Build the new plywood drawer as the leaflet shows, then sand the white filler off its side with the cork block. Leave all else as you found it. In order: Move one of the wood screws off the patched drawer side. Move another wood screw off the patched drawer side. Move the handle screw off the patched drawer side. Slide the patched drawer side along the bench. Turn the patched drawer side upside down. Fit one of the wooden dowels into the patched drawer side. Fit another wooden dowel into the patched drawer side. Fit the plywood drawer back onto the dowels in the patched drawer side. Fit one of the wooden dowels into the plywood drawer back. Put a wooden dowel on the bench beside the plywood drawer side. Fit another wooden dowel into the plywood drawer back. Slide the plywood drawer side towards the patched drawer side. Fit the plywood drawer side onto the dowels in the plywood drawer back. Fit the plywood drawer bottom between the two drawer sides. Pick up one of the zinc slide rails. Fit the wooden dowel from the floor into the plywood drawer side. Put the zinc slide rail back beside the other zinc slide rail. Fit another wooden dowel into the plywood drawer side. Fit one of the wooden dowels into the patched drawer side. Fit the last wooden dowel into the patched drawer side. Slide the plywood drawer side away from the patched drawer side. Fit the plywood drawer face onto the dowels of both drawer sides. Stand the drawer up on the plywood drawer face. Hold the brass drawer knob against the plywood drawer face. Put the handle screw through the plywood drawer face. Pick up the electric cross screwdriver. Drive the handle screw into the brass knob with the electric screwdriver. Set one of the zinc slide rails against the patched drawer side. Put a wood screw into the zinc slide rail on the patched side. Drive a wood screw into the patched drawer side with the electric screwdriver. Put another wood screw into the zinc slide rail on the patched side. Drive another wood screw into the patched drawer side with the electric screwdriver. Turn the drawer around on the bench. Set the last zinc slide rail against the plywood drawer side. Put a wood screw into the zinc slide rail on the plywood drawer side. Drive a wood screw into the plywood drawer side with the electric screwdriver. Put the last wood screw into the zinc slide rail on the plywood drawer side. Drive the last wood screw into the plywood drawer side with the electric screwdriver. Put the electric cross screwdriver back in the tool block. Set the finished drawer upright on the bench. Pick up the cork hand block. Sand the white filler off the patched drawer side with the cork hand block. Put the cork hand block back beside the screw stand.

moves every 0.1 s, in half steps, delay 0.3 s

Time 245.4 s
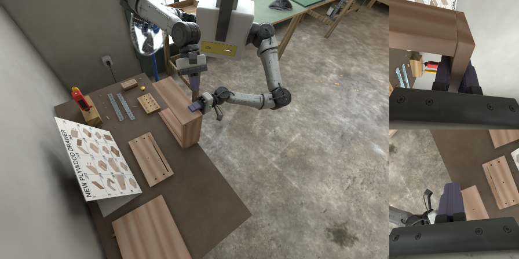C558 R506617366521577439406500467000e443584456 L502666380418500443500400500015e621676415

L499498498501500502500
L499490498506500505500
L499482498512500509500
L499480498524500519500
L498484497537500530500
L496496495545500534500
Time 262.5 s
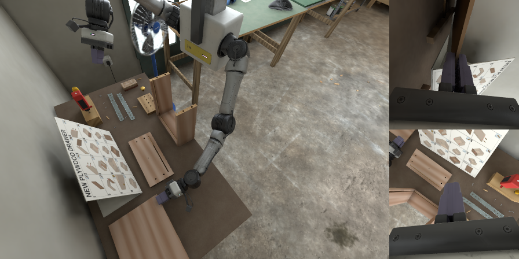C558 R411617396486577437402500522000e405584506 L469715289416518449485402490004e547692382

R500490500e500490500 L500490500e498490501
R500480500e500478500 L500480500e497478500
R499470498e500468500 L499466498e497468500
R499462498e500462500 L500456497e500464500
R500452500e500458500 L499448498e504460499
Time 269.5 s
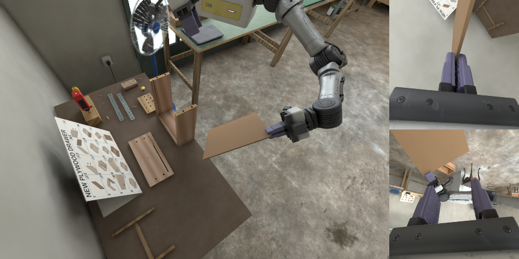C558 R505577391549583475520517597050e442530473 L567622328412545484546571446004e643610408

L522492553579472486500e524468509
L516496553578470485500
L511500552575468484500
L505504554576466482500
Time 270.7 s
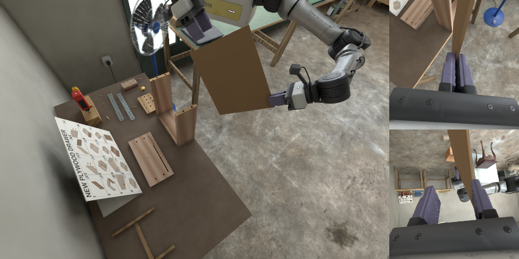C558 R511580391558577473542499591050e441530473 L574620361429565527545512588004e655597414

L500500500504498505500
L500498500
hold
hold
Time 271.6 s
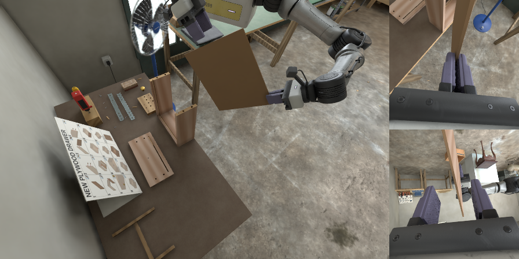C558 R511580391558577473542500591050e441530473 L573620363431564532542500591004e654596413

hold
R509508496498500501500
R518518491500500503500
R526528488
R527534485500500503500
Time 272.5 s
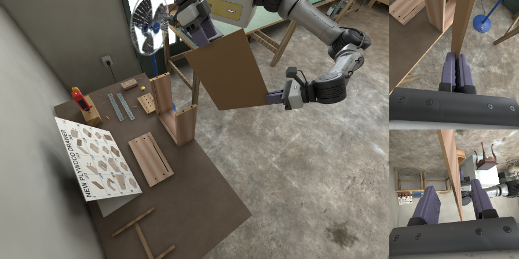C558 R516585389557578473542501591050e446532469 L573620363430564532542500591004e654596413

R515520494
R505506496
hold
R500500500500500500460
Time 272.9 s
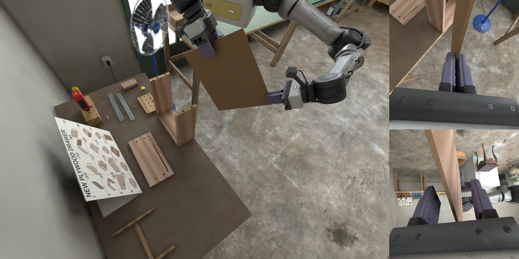C558 R521593387557578473542501591050e450535464 L573620363430564532542500591004e654596413

R500500500500500500460
R500500500500500500460
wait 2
R500498500500500500460
R500498500500500500466
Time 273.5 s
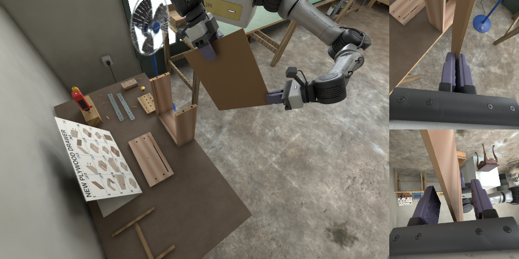C558 R522594386557578473542501591050e450535463 L573620363430564532542500591004e654596413

hold
R500500500
hold
hold
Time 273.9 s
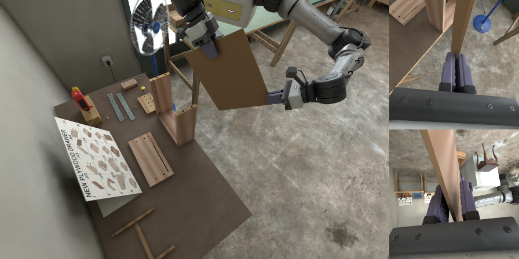C558 R522593386557578473542501591016e450535463 L573620363430564532542500591004e654596413

hold
hold
hold
L500498500500500500520
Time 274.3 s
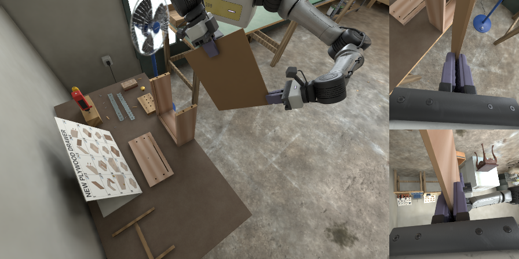C558 R522593386557578474542500591004e450535463 L573620363430564532542500591004e654596413

hold
hold
hold
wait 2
L511490495
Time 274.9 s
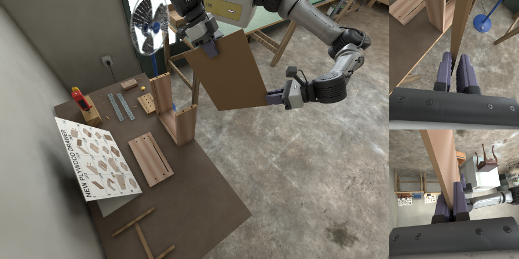C558 R522594386557578473542501591004e451535463 L573619363430564532542500591013e654596413

L531472485
L546458478
L551456478500502500500
L538466484
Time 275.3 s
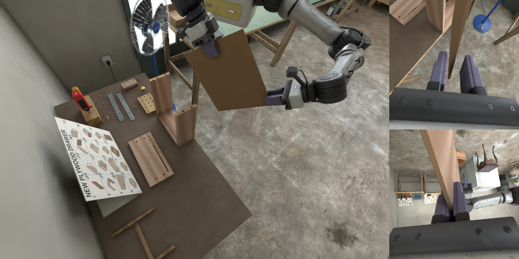C558 R522594386556578473542501591004e451535463 L573619362430564532542500591024e654596413

L517484493
hold
hold
hold
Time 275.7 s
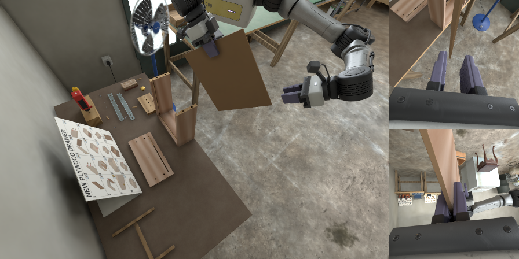C558 R522594386556578473542501591004e451535463 L583610358430564532542500591024e655593413

L495498524504508505500
L488496551507516510500
L483494582512526513500
R498498501498500497500 L481490603516532518500
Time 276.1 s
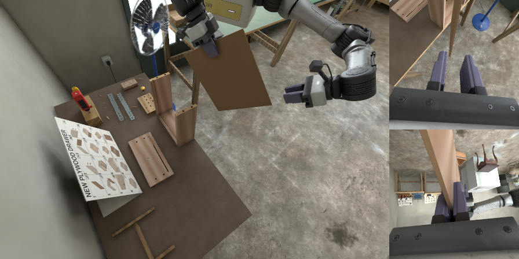C558 R522594386556578473542501591004e451535463 L583610358431564533542500591024e655593413

R495494506489502488500 L481488613518536521500
R491490514479506478500 L484486616517536523500
R481486524468510466500 L486482617517534523500e526492525
R474480532458516459500 L492478615517532523500
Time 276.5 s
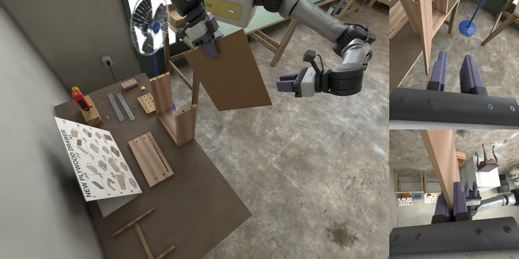C558 R522594386557578473542501591004e450535463 L580609374432554549558498582024e659594417

R470478537454526462500 L500480614515532521500
R467476539456536468500 L504486614513530521500
R465474540459546475500e500446544 L507500611512526516500
R458476541468556484500e528434534 L509518607511522512500
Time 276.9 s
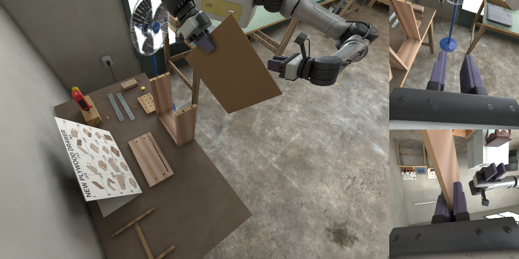C558 R518591391569554452551511585004e435539471 L577605399440537571576500565024e664593422

R452482536483562497500e543432528 L507544594505518504500
R446486527498564507500e543444521 L504568579502510496500
R441490504513562515500e543452518 L495588558497502490500
R437494482529556519500e547452517 L491600542494496485500
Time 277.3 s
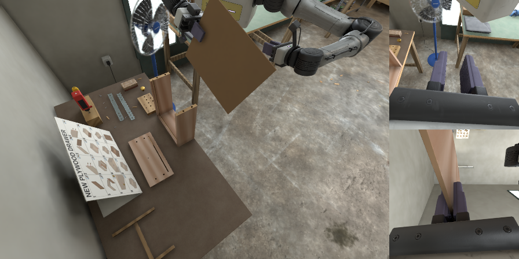C558 R510586400554523419579521558004e434529481 L578605423451524584587505549024e669592428

R441496474540542520500e571438525 L486604525491492482500
R446494477546532518500e605424532 L483600517490490480500
R461492484539520513500e613434529 L484582512491492482500
R475492489530510508500e603454521 L488560507495494486500
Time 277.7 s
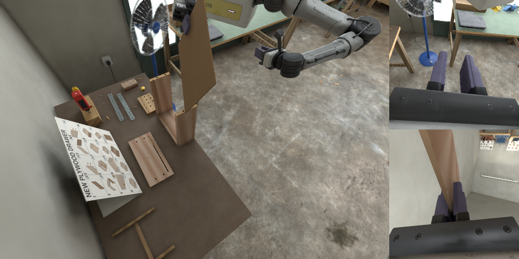C558 R497584402509535407594528520004e444516485 L578623436455528585588500547024e671594430

R480494490525504507500e581472512 L490548503495494489500
R480492490523502508500e547488503 L490546503495492489500
R480492490524502505500e501504494 L490548503495492489500
R480494490528498504500e437524485 L486554505495492489500
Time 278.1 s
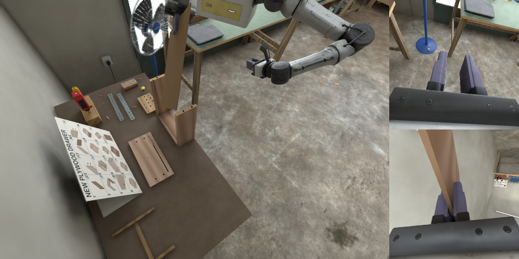C558 R488584399490562422594533514004e467503492 L574641439454537581585492552024e669599429

R478496491532492504500e397544474 L482558506493492488500
R477496492536490501500e398556469 L481562504495492486500
R474496492542486499500e403572459 L476572505494488485500
R468496491550478498500e417582452 L468588506491484482500
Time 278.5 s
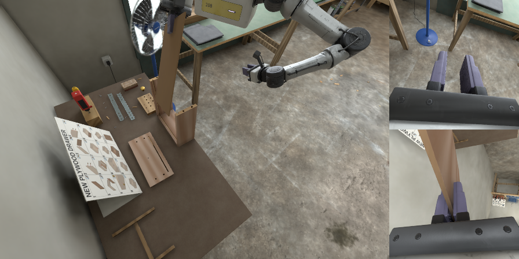C558 R484584397486576437592533520004e467503490 L572651440453544577581487557024e667603427

R467498492554474495500 L456598508489480481500
R470502492548472492500 L446598505487478482500
R481512494534478492500 L436588500487474489500
R489524495518488497500 L421572494488470497500
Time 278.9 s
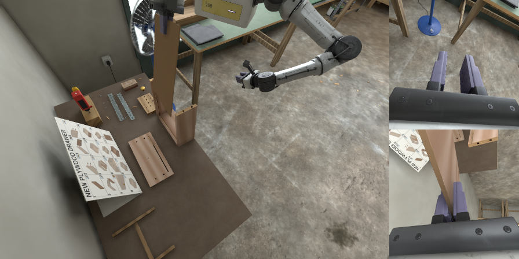C558 R478583396491593465589523539004e446518482 L567667441453553570574481564024e662611425

R496524498 L407550484489468505500
R498514501 L398526469489464515500
R500502500500500500500 L395498455492460526500e458538494
L401472446494460532500e465530496
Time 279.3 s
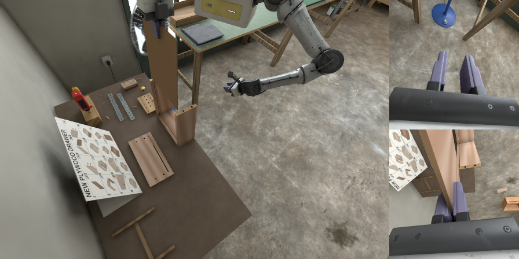C558 R474586395499600492582505556004e442529473 L552686442445562556559481578024e652624422

L409454437494462536500e473526500
L417442432497462540500e476526505
L427432427500464540500
L433424425500464540500
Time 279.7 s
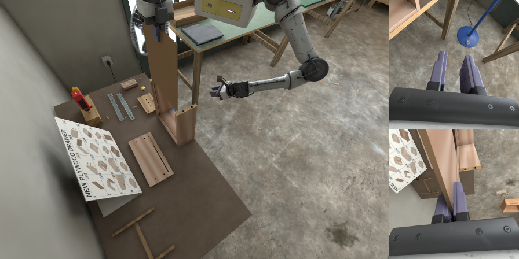C558 R473588395499600492582505557004e442530473 L531687433423554535537493592024e642633420

L440422425498466538500
L443420425500468537500
L444422424502470536500
L444420424500472534500
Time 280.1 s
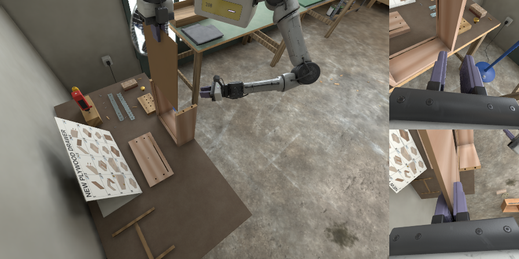C558 R473588395499600492582505557004e442529473 L514674419405529512513501599024e637639422

L451430434500476530500
L464444447501480524500
L480464465500486517500
hold
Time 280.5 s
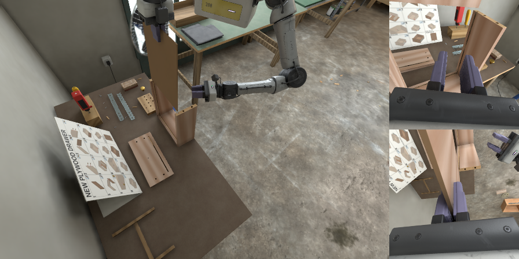C558 R473588395499600492582505557004e442529473 L502658403401504490490501600024e627650427

L499496496
hold
hold
R500508497499500498500
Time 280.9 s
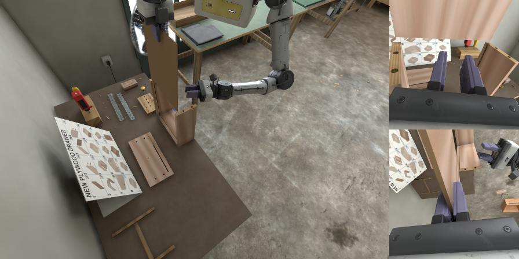C558 R473588395499600492582505557004e442529473 L497650396402491481481499598024e619657431

R502516496498500497500
R500514500
R496506505e499496506
R496502505
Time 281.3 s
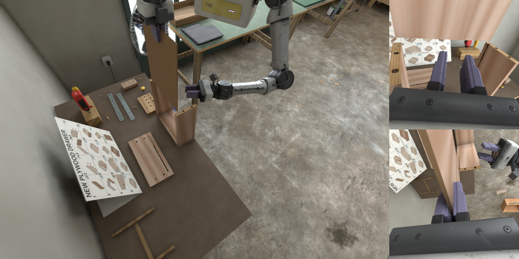C558 R473588394499600492582505557004e442530473 L497650396402491480480499598024e619657431

R499500506501502502500
R502500506
R503500508504502502500
R502500506504504502500
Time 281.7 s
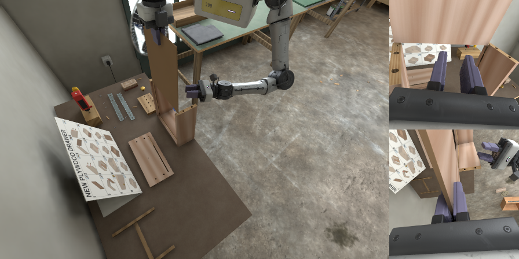C558 R473591395501600490582505557004e441530473 L497650396402491480480499598024e619657431

R502498506
R500498503
R493500500503500498500
hold
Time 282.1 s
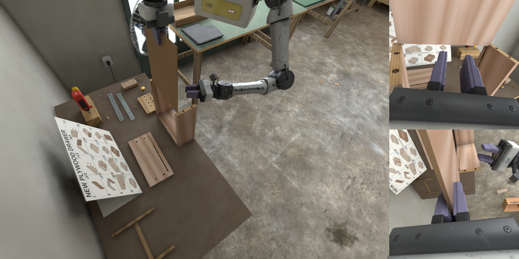C558 R474591396499600491583506555004e441529474 L497649396402491480480499598024e619657431

hold
hold
R502504499504500502500
R503508498
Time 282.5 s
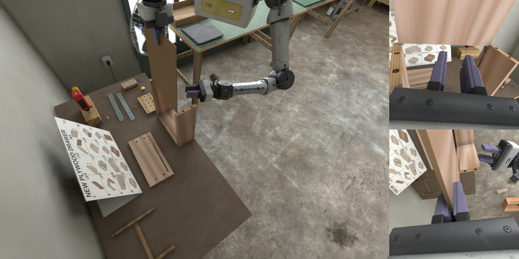C558 R473591396500600491583505555004e441530474 L497649395402491480480499598024e619657431

R504506499504498502500
hold
R502502503503496500500
R502504503
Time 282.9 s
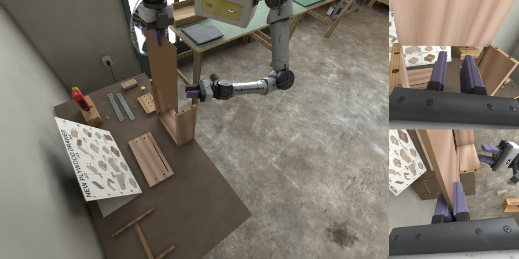C558 R473592395499600492583505556004e441530473 L497649395402491480480499598024e619657431

R504504502504496502500
R504500502
R501500502
R499502498504500499500
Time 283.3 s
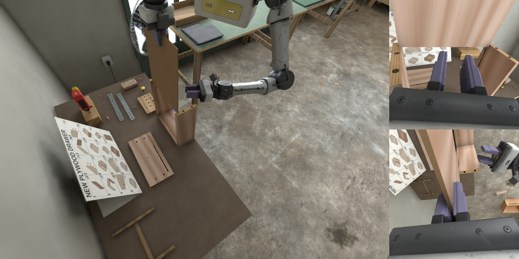C558 R474592396499600492582505557004e441530473 L497650396402491480480499598024e619657431

hold
hold
hold
R495506494506500498500
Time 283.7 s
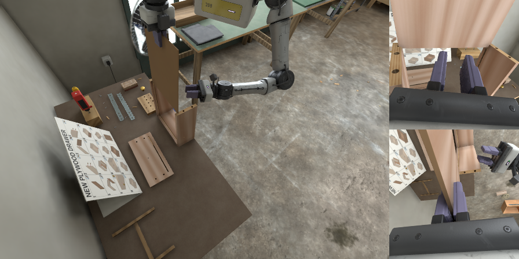C558 R474593395499600493582505557004e442530472 L497649396402491480480499598024e619657431

R493516488508500497500
R494522485509500496500
R495526486508500497500e506520481
R497546490e497528482
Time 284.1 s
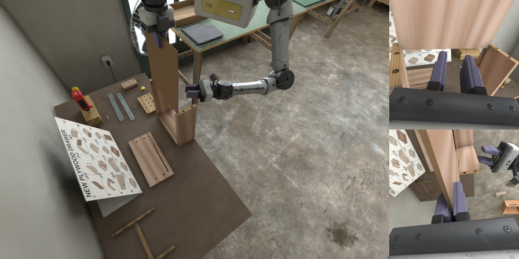C558 R473594394500600494582504557004e442531471 L497649396402491480480499598024e619657431

R499570496e481546481
R500580500502500499500e480550483
R500580500e487544485
R500580500e494538485
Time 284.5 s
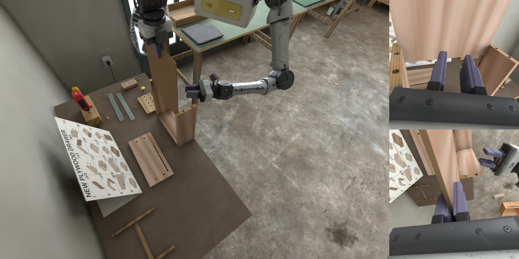C558 R473602392501600498582500557004e442537467 L497649396402491480480499598024e619657431

R500580500e495536486
R500580500e498538484
R500580500e491552484
R500580500e487562485
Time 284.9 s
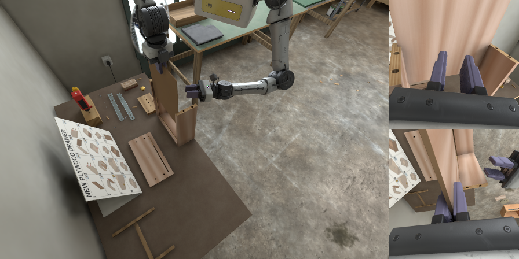C558 R473620392501600498582500557004e439547463 L497650396402491480480499598024e619657431

R500580500e491560484
R500582500e501548484
R499582498e504550485
R500582500e499564486
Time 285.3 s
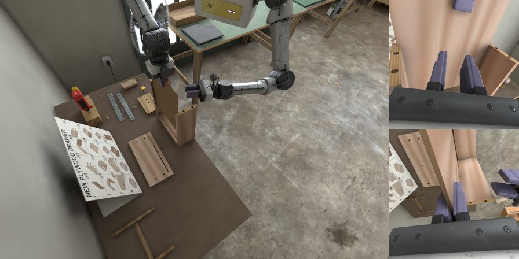C558 R473638392502600498582500557004e438557460 L497650396402491480480499598024e619657431

R500578500e494568492
R500558500
R502536499
R499520498
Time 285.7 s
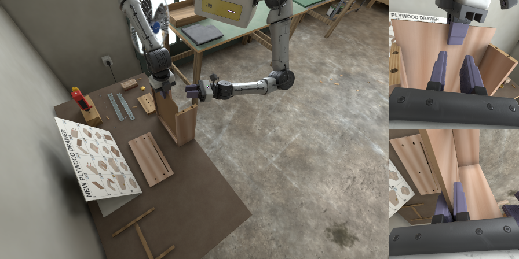C558 R472655392502600498582500557004e437569457 L497649396402491480480499598024e619657431

R500518500
R500510500
hold
hold
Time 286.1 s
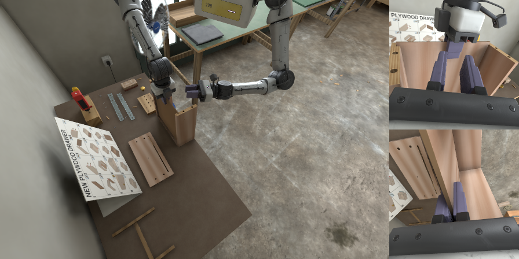C558 R473663392502600498582500557004e438577455 L497650396402491480480499598024e619657431

hold
R500502500
R500502500500500500521
hold
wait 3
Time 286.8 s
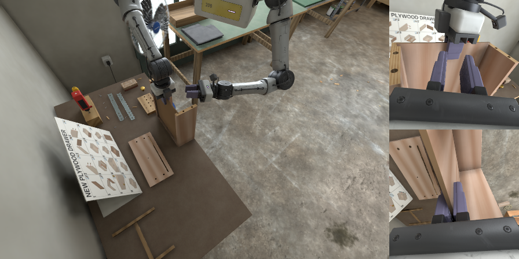C558 R473663392502600498582500557004e438577455 L497650396402491480480499598024e619657431

hold
R500498500
hold
hold
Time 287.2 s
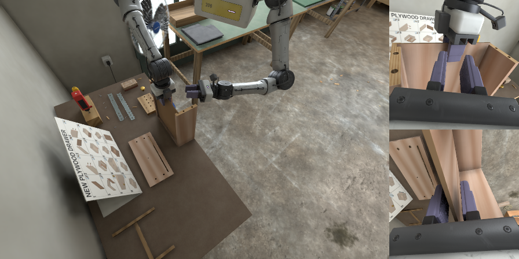C558 R472664392502600498582500557025e438578455 L497649396402491480480499598024e619657431

hold
R500486500
R500468500
R500450500
R496440505500500500520e491458512
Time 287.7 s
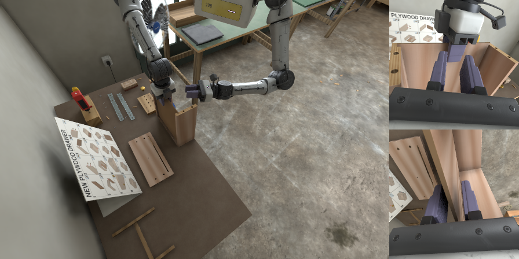C558 R473663392502600498582500557025e438577455 L497649396402491480480499598024e619657431

R487442522e478452524
R472454546e460454540
R456470569e445462553
R446478585e435464567
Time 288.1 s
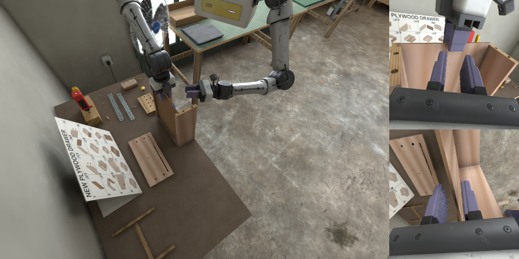C558 R472654392502600498582500557025e436571457 L497649396402491480480499598024e619657431

R440486591503500500500e428482578 L500500500
R441490588e428504580
R440502577e437510576
R440516567e445524570
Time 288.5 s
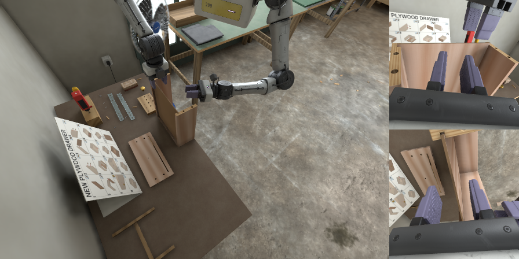C558 R464646405502600498582500557045e425562468 L497649396402491480480499598024e619657431

R439536552e454538559
R439552542501502502500e464544546
R439568528e472556536
R439580518e475570531
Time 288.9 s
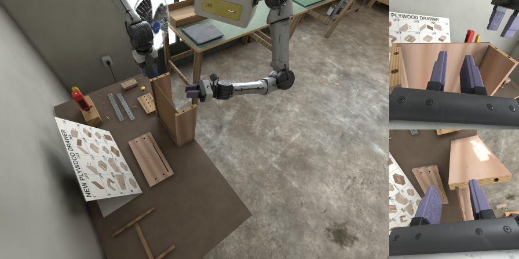C558 R451646422501600498582500557045e411564485 L497649396402491480480499598024e619657431

R437588512e484562522
R435590510
R435592510501502502500
R437590509
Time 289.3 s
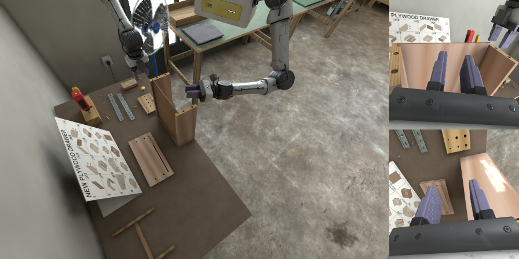C558 R438660429501600499583500556045e404576494 L497649395402491480480499598024e619657431

R437590509
R437590509500500500500e503564508
R437592509
R438592511
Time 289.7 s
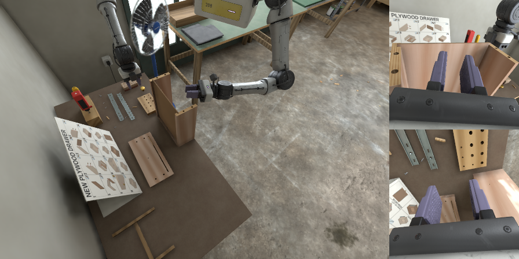C558 R424680431500600500583500556045e403588496 L497649396402491480480499598024e619657431

R437590509
R439588508
R450572507500502503500
R465550503
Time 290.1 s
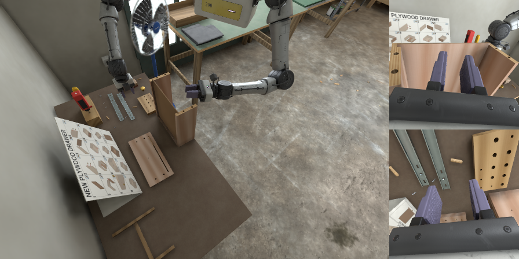C558 R410699433501600500583499556045e405601496 L497649396402491480480499598024e619657431

R482526499
hold
hold
hold
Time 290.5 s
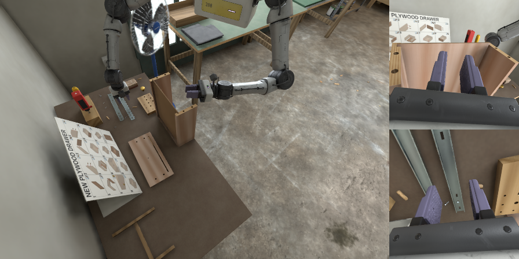C558 R400715435500600501583500555045e409613494 L497649396402491480480499598024e619657431

hold
R498520501
R498540501
R501548502499498498500e523534483
R501542502
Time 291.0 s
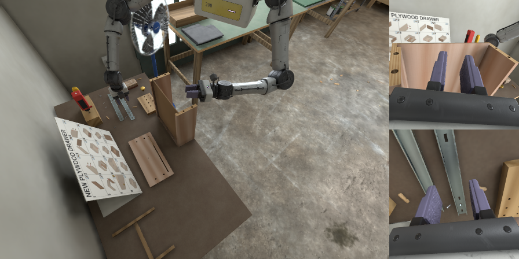C558 R399716435500600500584500555045e409614494 L497649396402491480480499598024e619657431

R498534501
R498526501
R500514500
hold
